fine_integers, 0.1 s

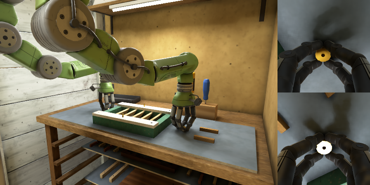R 511 -257 25, 0 1 -100, -91 42 0, 1, tips 19 -7 147, 18 10 147, -18 10 147, -18 -9 147. L 496 195 26, 0 0 -100, 23 97 -1, 0, tips 18 7 147, 18 -9 147, -18 -10 147, -18 8 147. Base. Camera -146 -565 310, 76 62 -20, 63 -77 -1
51107,-25690,2508,-16948,26444,97,58,1856,-688,14721,1842,971,14662,-1842,981,14691,-1842,-900,14682,49597,19507,2571,-3597,-31174,78,23,1828,675,14720,1842,-949,14688,-1842,-1049,14667,-1842,815,14715,0,0,0

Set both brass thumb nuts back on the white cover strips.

51110,-25744,2834,-16951,26446,98,0,1853,-477,14703,1842,477,14664,-1842,482,14691,-1842,-539,14678,49579,19530,2792,-3596,-31172,80,0,1826,466,14703,1842,-456,14690,-1842,-549,14668,-1842,523,14694,6,-2,2
